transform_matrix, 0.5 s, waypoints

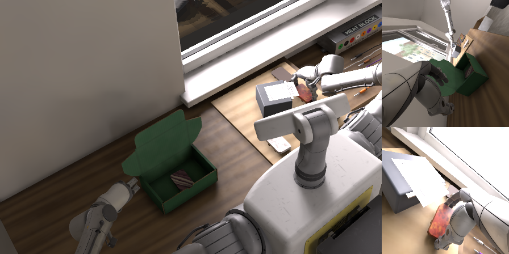R 595 -606 811, 0 0 -100, 100 -7 0, 87, tips 10 -2 134, 25 101 136, 7 101 135, -11 44 71. L 578 230 942, 52 -32 -79, -3 92 -39, 55, tips 13 -15 134, 25 -87 136, 7 -86 135, -11 -44 71. Base. Camera -392 584 2383, 55 -36 -75, -62 -78 -8
right matrix: 0.072 0.997 0.000 0.595 0.997 -0.072 -0.003 -0.606 -0.003 0.000 -1.000 0.811; gripper: 0.087; thumb: 0.010 -0.002 0.134; index: 0.025 0.101 0.136; middle: 0.007 0.101 0.135; ring: -0.011 0.044 0.071
left matrix: -0.854 -0.033 0.519 0.578 -0.228 0.921 -0.317 0.230 -0.467 -0.389 -0.794 0.942; gripper: 0.055; thumb: 0.013 -0.015 0.134; index: 0.025 -0.087 0.136; middle: 0.007 -0.086 0.135; ring: -0.011 -0.044 0.071
base: 0.000 0.000 0.000

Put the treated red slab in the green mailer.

right matrix: 0.072 0.997 0.000 0.595 0.997 -0.072 -0.003 -0.606 -0.003 0.000 -1.000 0.812; gripper: 0.070; thumb: 0.010 0.017 0.135; index: 0.025 0.093 0.137; middle: 0.007 0.096 0.135; ring: -0.011 0.044 0.066
left matrix: -0.854 -0.033 0.519 0.577 -0.228 0.920 -0.317 0.230 -0.467 -0.390 -0.794 0.942; thumb: 0.012 -0.015 0.134; index: 0.025 -0.088 0.136; middle: 0.007 -0.087 0.135
